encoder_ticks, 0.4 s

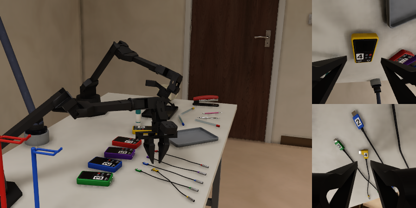R joints 37 55 36 -14 94 90, 535 -171 43, 6 -26 -96, 80 59 -11, 25. L joints 21 38 67 23 97 -152, 449 236 74, -48 -23 -85, 19 -97 15, 66. Camera 744 -1435 611, -16 95 -27, 98 17 2
2472,2679,2462,1886,3121,3068,25,2288,2484,2811,2309,3156,320,66

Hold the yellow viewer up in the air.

2467,2697,2432,1889,3140,3052,25,2288,2504,2815,2314,3151,313,66
